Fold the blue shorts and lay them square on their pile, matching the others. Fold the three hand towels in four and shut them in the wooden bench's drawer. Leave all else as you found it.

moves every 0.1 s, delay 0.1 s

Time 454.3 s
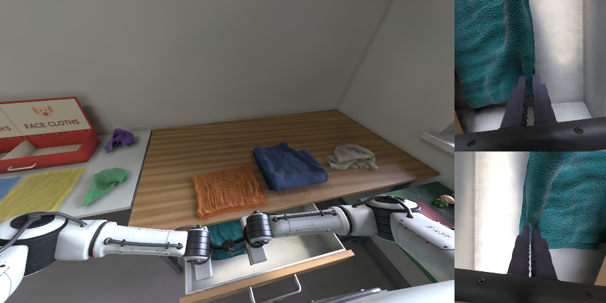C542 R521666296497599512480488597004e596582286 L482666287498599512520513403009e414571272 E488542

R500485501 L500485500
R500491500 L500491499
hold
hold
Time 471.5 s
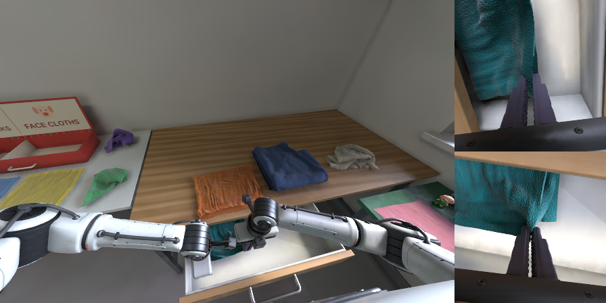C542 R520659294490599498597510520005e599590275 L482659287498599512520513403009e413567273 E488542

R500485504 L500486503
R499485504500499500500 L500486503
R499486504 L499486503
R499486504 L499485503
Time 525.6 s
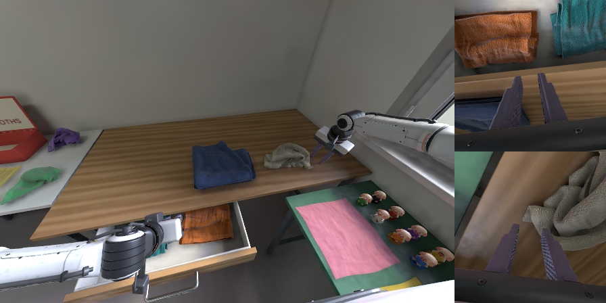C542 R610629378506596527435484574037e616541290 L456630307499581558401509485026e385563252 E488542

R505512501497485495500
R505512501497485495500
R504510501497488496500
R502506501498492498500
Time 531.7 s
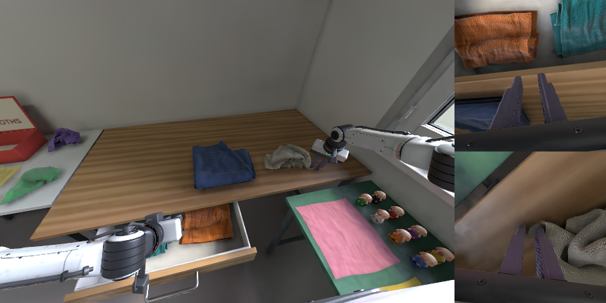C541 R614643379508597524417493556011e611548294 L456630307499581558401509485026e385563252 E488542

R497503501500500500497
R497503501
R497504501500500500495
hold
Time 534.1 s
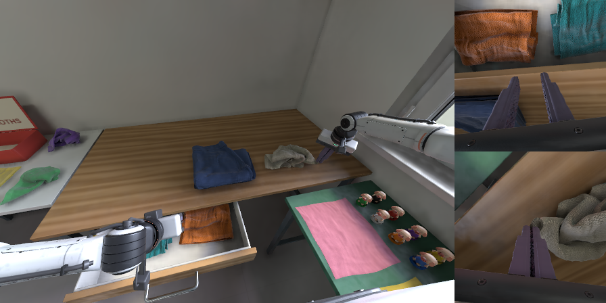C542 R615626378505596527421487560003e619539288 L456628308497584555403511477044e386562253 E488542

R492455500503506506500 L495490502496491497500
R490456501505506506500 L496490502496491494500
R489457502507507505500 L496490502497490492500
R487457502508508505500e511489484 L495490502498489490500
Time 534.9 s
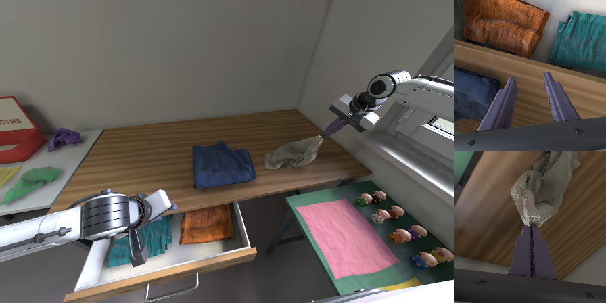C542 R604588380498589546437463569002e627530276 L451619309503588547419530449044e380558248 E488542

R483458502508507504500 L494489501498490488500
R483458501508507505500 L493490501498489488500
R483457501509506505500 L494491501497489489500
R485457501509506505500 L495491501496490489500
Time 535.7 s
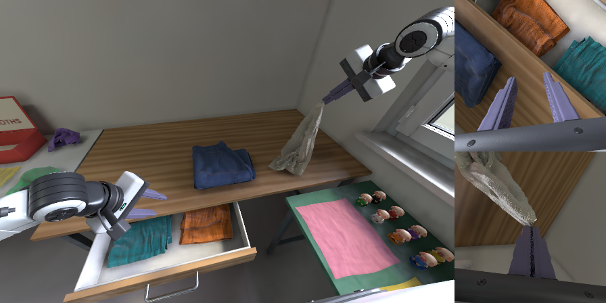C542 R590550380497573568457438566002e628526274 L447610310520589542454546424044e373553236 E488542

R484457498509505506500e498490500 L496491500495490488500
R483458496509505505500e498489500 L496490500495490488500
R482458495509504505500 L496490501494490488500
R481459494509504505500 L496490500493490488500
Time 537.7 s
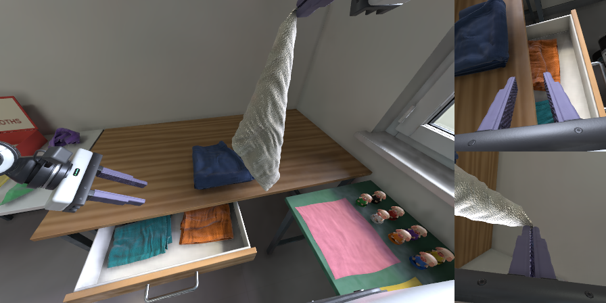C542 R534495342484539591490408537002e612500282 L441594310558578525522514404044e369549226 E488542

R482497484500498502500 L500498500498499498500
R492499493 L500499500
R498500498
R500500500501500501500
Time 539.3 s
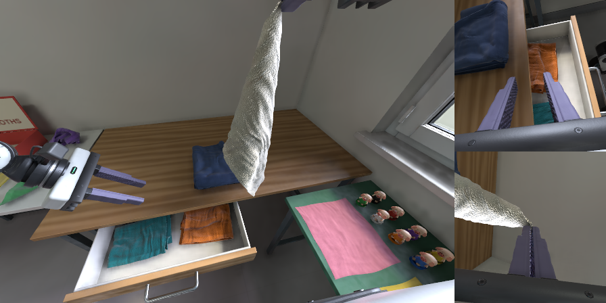C542 R527493336481538591492407537002e609497283 L441593310560577524524511404044e369549226 E488542

hold
hold
hold
hold
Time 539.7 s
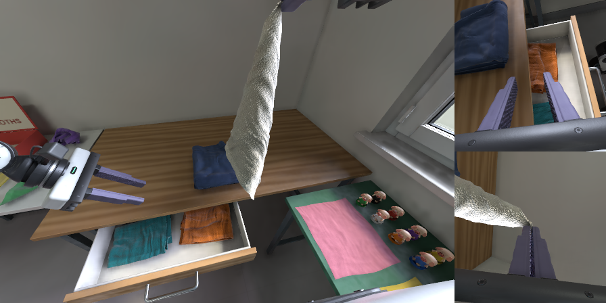C542 R527493336481538591492407537002e609497283 L441593310560577524524511404044e369549226 E488542

hold
hold
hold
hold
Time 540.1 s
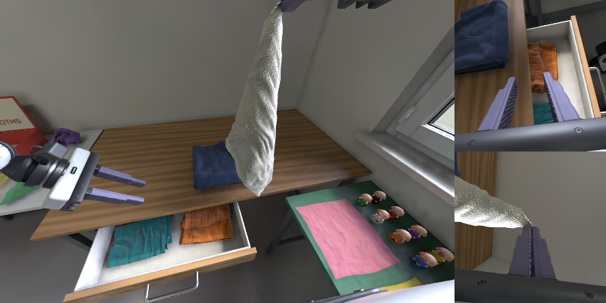C542 R527493336481538591492407537002e609497283 L441593310560577524524511404044e369549226 E488542

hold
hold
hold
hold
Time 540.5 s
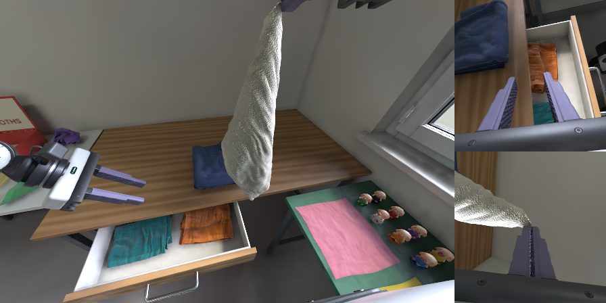C542 R527493336481538591492407537002e609497283 L441593310560577524524511404044e369549226 E488542

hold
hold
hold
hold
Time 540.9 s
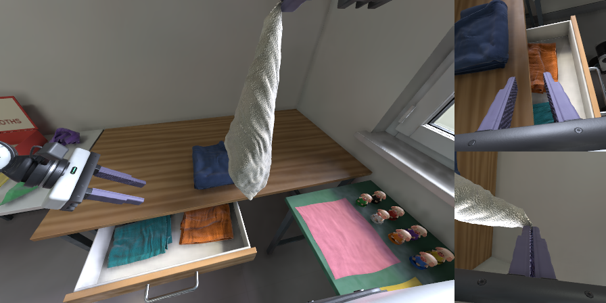C542 R527493336481538591492407537002e609497283 L441593310560577524524511404044e369549226 E488542

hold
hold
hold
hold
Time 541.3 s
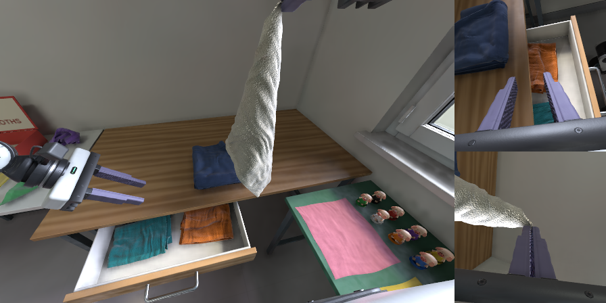C542 R527493336481538591492407537002e609497283 L441593310560577524524511404044e369549226 E488542

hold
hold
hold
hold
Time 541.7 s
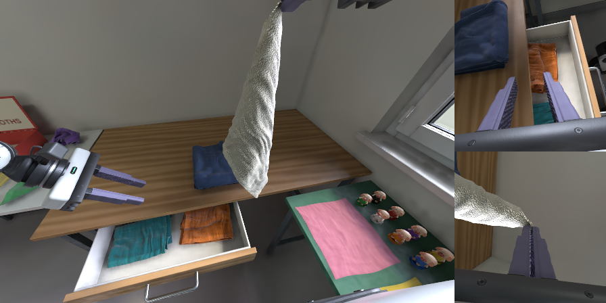C542 R527493336481538591492407537002e609497283 L441593310560577524524511404044e369549226 E488542

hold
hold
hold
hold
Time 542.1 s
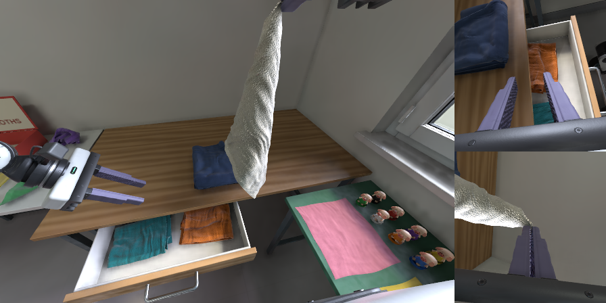C542 R527493336481538591492407537002e609497283 L441593310560577524524511404044e369549226 E488542

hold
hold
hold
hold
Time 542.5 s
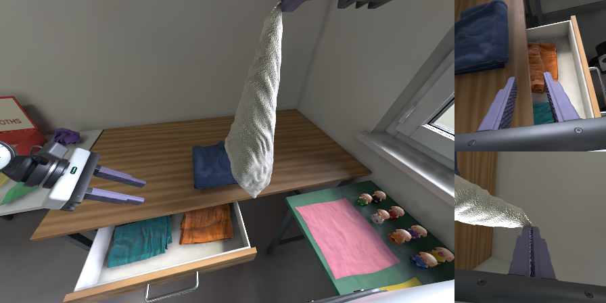C542 R527493336481538591492407537002e609497283 L441593310560577524524511404044e369549226 E488542

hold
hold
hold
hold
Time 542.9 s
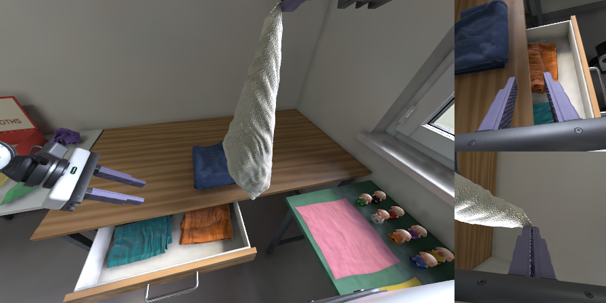C542 R527493336481538591492407537002e609497283 L441593310560577524524511404044e369549226 E488542

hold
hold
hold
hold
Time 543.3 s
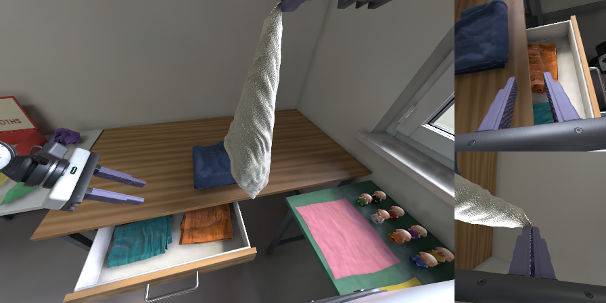C542 R527493336481538591492407537002e609497283 L441593310560577524524511404044e369549226 E488542

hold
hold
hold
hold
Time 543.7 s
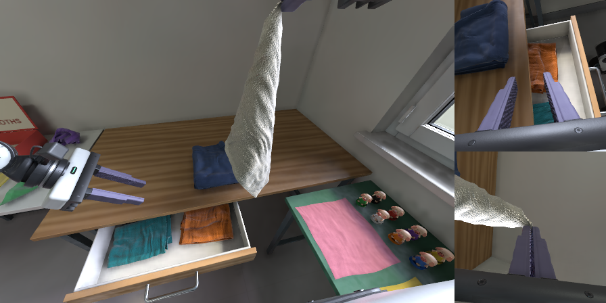C542 R527493336481538591492407537002e609497283 L441593310560577524524511404044e369549226 E488542

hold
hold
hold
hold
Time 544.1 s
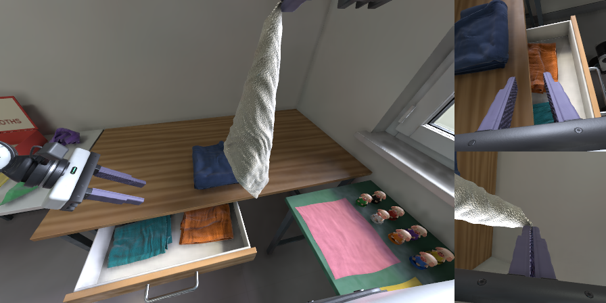C542 R527493336481538591492407537002e609497283 L441593310560577524524511404044e369549226 E488542

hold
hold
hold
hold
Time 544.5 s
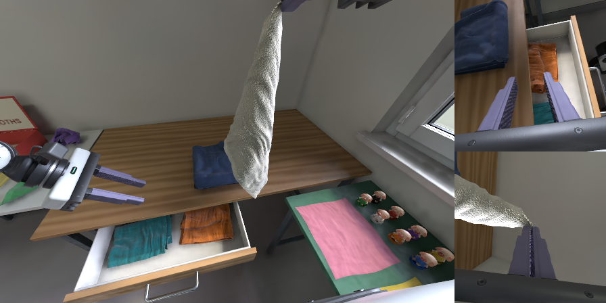C542 R527493336481538591492407537002e609497283 L441593310560577524524511404044e369549226 E488542

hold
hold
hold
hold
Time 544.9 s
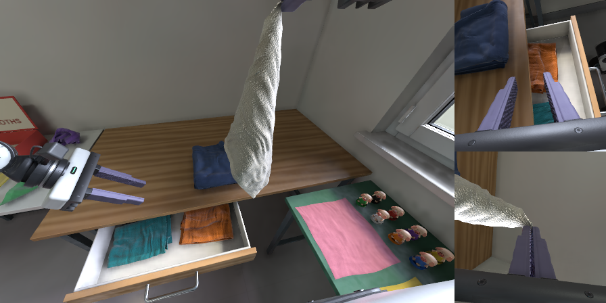C542 R527493336481538591492407537002e609497283 L441593310560577524524511404044e369549226 E488542

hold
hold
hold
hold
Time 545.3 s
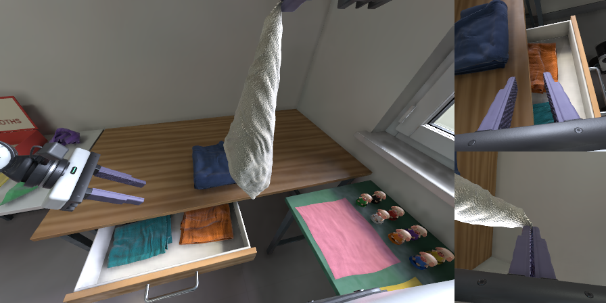C542 R527493336481538591492407537002e609497283 L441593310560577524524511404044e369549226 E488542

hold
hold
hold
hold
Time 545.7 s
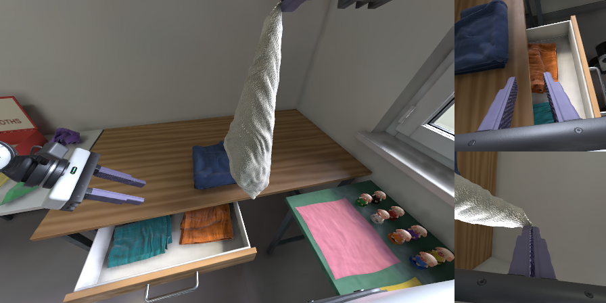C542 R527493336481538591492407537002e609497283 L441593310560577524524511404044e369549226 E488542

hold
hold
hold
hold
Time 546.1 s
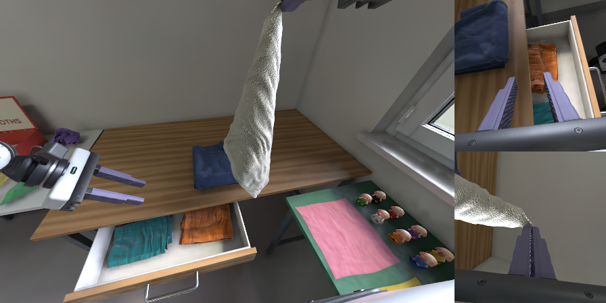C542 R527493336481538591492407537002e609497283 L441593310560577524524511404044e369549226 E488542

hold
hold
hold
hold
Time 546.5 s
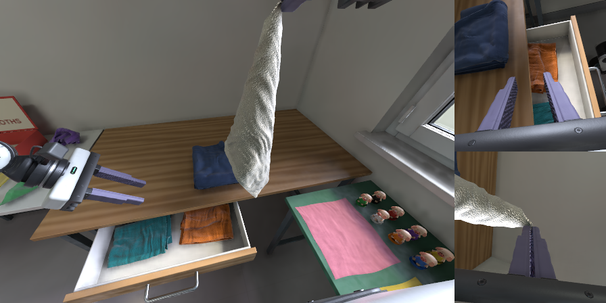C542 R527493336481538591492407537002e609497283 L441593310560577524524511404044e369549226 E488542

R499500499500496500500 L502498499500499498500
R498500498500492500500 L503496499500499496503
R497500496500489500500 L505494498500500494500
R497500495500486501500 L506492498499500493500
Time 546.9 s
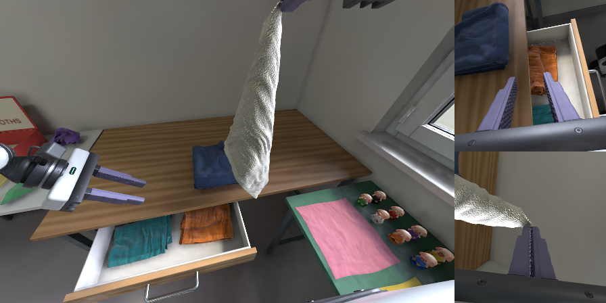C542 R527493335474538589489407536002e613501282 L442592309562574524525510404044e369549225 E488542

R496499494500485501500e519517490 L506491497499499493500
R496499494500485500500e517516490 L506491497500499493500
R496499493500484500500e515517491 L506492497500499492500
R496499493500484500500 L506492498499499492500
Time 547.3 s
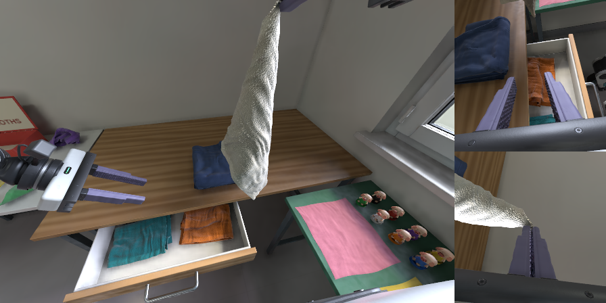C541 R525493333455538581481408533002e620508278 L445588308570567524527507404047e369549222 E488542

R497500494500485500500 L506491498499500492500
R497500494501485500500 L506491498500500492503
R497500494501484501500 L507492497500499493500
R497499494500484500500 L508491497500499493504
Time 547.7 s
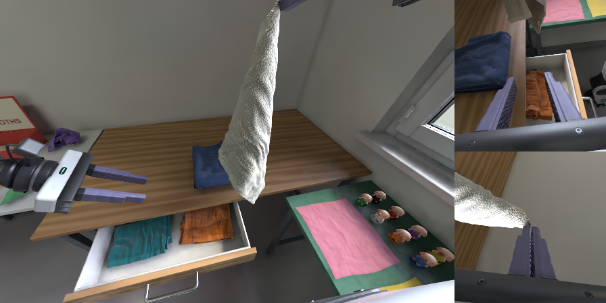C542 R524493330437538568474407528002e625515275 L447584307577559525529503404047e368549220 E488542

R497500495500485500500 L508491498500499493500
R496500496500485500500 L507492498501499493500
R496500496500485500500 L508492498502499493500
R497499496500484500500 L509492498502498493500
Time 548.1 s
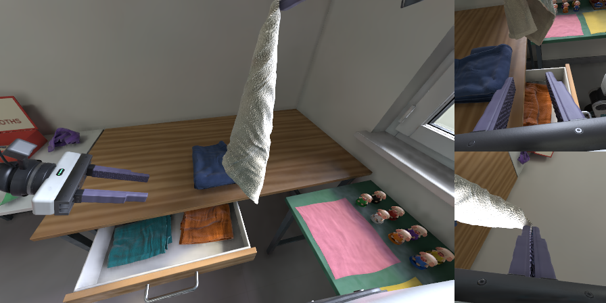C542 R522493328423538552469407521002e626519275 L451581306582550526530500405051e368550218 E488542

R496500497501484500500 L510491499502498493500
R495500497501485500500e497502505 L510491499502498493503
R495500496500485500500 L510491498502498493500e499497494
R495499495500485500500 L510491498503498494504
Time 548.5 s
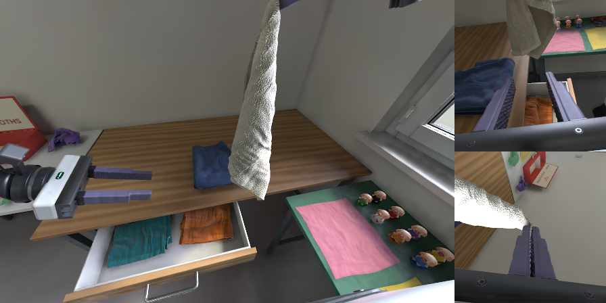C542 R520493326413538532465407513002e625520277 L455577306586541530533500406051e368549215 E488542

R495500496500485500500 L511491498503499494500
R496500497501485500500 L511492498502499493505
R496500496501484500500 L511492498502498493500
R496501496500485500500 L510492498502498494500
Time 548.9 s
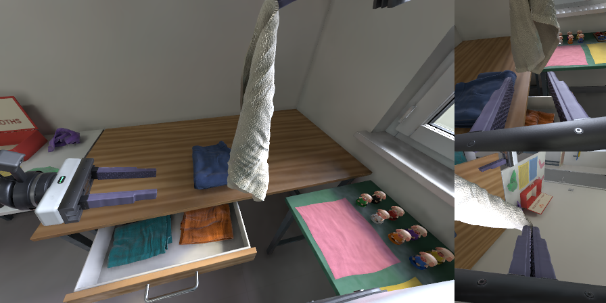C542 R519493325408538512463407504002e620521283 L460573305589531534535500407056e368550214 E488542

R497500497500489500500 L507493499502498495500
R498500498500492500500 L505496499501499496500
hold
L501499500
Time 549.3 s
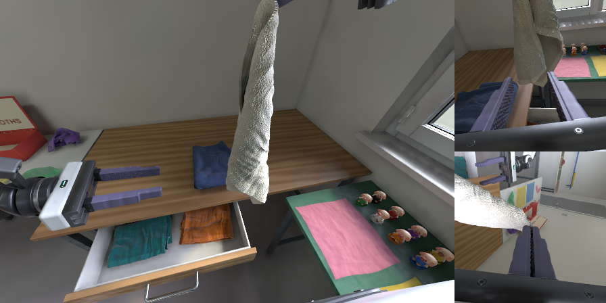C542 R517493324407538497462407499002e617521287 L463571304590524536538499407056e368551213 E488542

hold
hold
hold
hold
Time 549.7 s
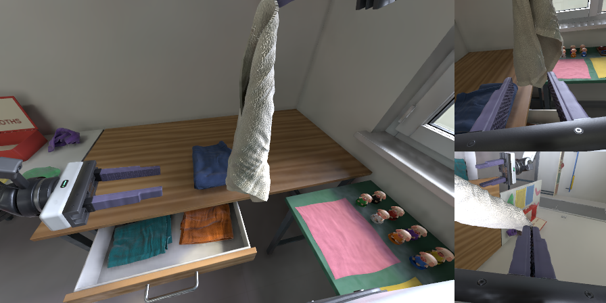C542 R517493324407538497462407499002e617521287 L463571304590524536537499407056e368551213 E488542

hold
hold
hold
hold
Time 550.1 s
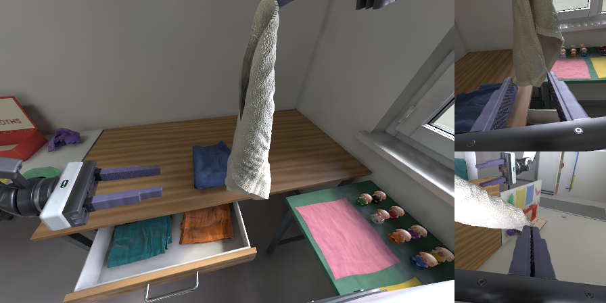C542 R517493324407538497462407499002e617521287 L463571304590524536537499407056e368551213 E488542

hold
hold
hold
hold
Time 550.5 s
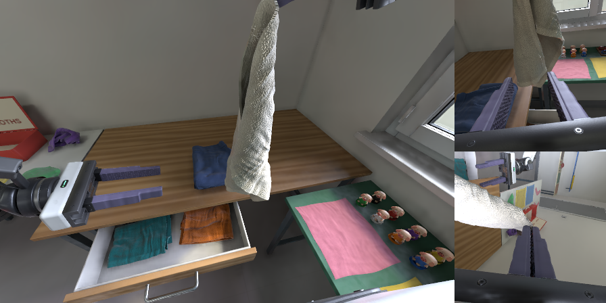C542 R517493324407538497462407499002e617521287 L463571304590524536537499407056e368551213 E488542

hold
hold
hold
hold
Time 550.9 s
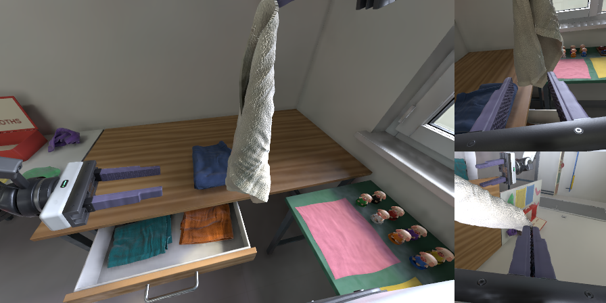C542 R517493324407538497462407499002e617521287 L463571304590524536537499407056e368551213 E488542

hold
hold
hold
L501500500
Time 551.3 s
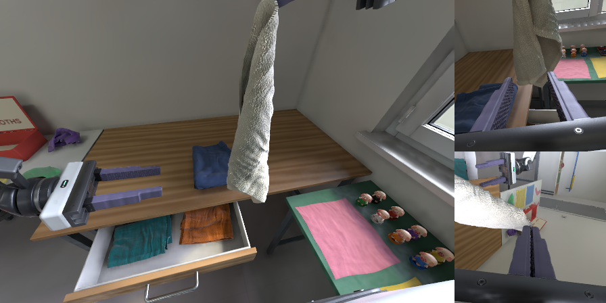C542 R517493324407538497462407499002e617521287 L463571304590524536537499407056e368551213 E488542

B500500498
B500500492
B500500484
R501500500 B499500476
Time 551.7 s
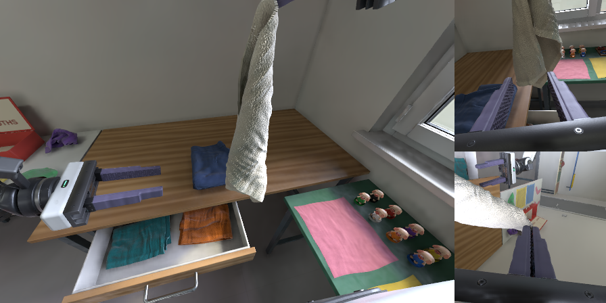C542 R517493324407538497462407499002e617521287 L463571304590524536537499407056e368551213 E488542

R502500500 B499500468
B499500461
B499500455
B499500450
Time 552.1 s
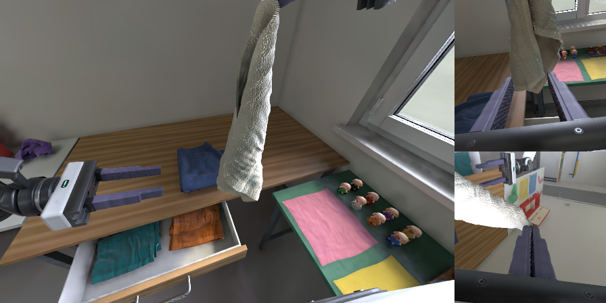C542 R518493324407538497462407499002e617521287 L463571304590524536537499407056e368551213 E488542

L501500500 B499500444
B499500438
B499500433
B499500429
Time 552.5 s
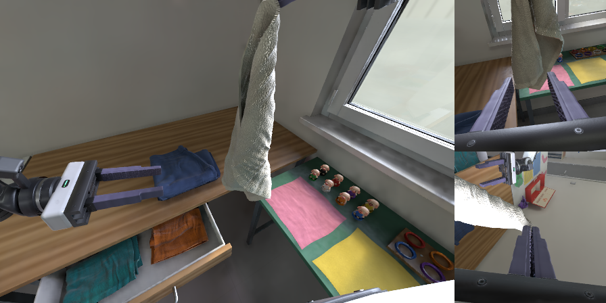C542 R518493324407538497462407499002e617521287 L463571304590524536537499407056e368551213 E488542

R501500499 B499500425
B499500422
B498500420
B498500419
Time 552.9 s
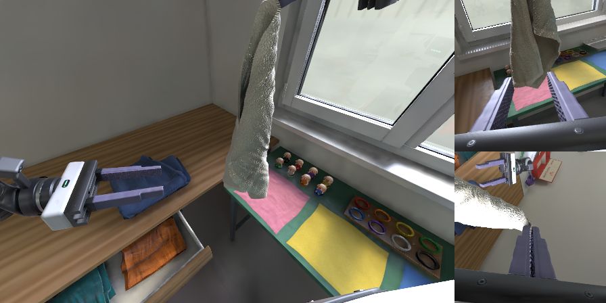C542 R518493323407538497462407499002e617521287 L463571304590524536537499407056e368551213 E488542

R500499500 B498500417
L500500500 B499501417
B499501417
B498500418
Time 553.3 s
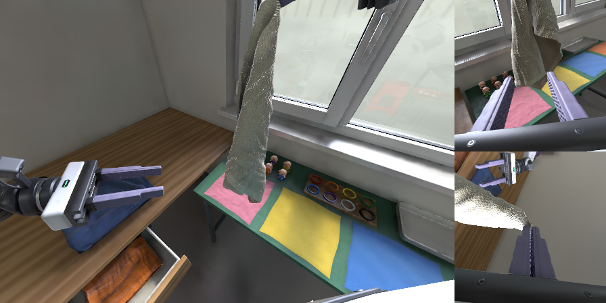C542 R518493324407538497462407498002e617521287 L463571304590524536537499407056e368551213 E488542

B498500420
B499500422
B499500425
B499500429
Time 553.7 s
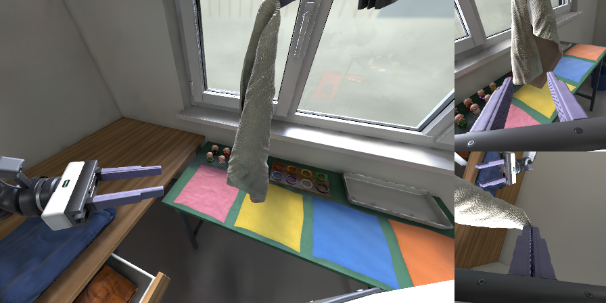C542 R518493324407538497462407498002e617521287 L463571304590524536537499407056e368551213 E488542

B499500433
B499500438
B498500443
B499500449
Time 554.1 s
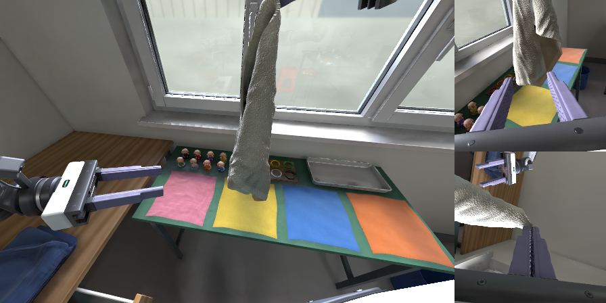C542 R518493324407538497462407499002e617521287 L463571304590524536537499407056e368551213 E488542

R499500499 B499500455
L499500500 B499500461
B499500468
B500500475
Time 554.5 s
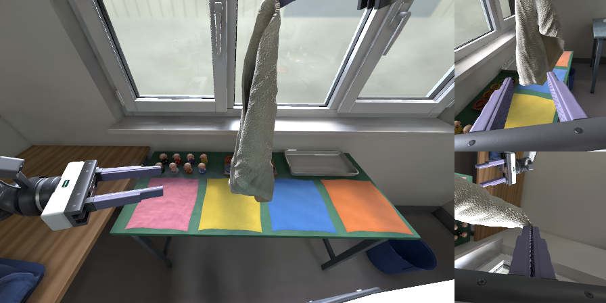C542 R518493323407538497463407498002e617521287 L463571304590524536537499407056e368551213 E488542

R499500500 L499500500 B500500483
B500500490
B498500497
B489500500
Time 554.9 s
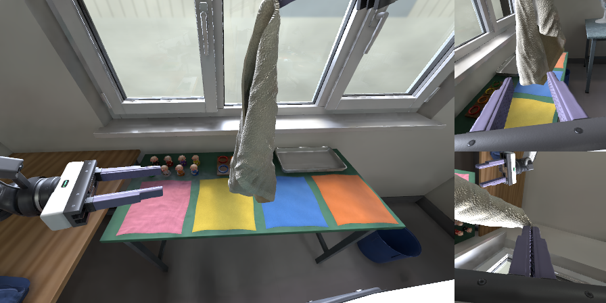C542 R518493323407538497462407499002e617521287 L463571304590524536537499407056e368551213 E488542

B475500501
B461500500
B450500500
L500499498 B443500500
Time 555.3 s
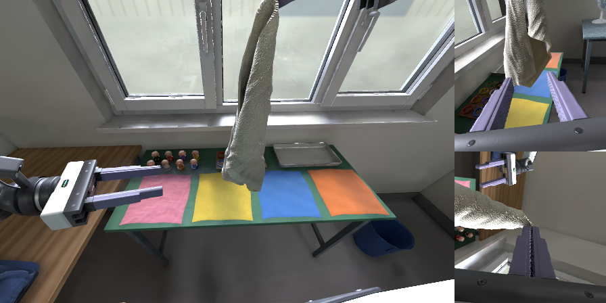C542 R518493323407538497462407499002e617521287 L463571304590524536537499407056e368551213 E488542

B440500500
B442500500
B448500500
B458500500
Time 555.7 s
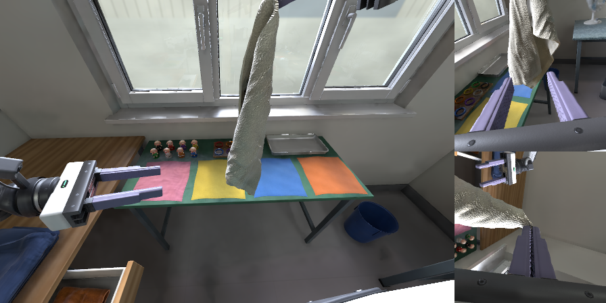C541 R518493323407538497462407498002e617521288 L463571304590524536538499407056e368551213 E488542

B470500500
R499501503 L500501502500500500500 B484500500
B496500502
R499501503 B501500507
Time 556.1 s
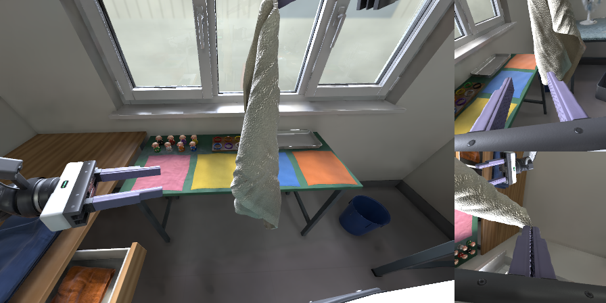C541 R518493324407538498462407498002e617521288 L463571304590524537538500407056e368551213 E488542

R499501502499499500500 B501500514
B500500521
L499499499 B500500529
R499499500 L499500500 B500500536
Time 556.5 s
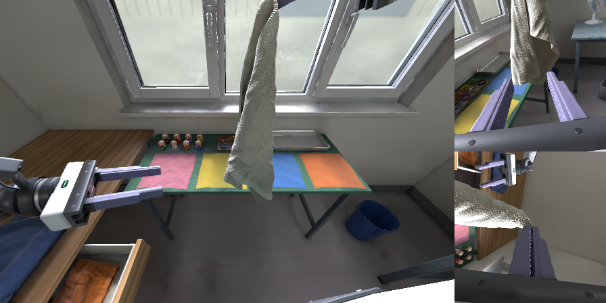C541 R517493324407538496462407499002e617521288 L463571304590524536538500407056e368551213 E488542

B500500542
B500500548
B501500555
B501500560
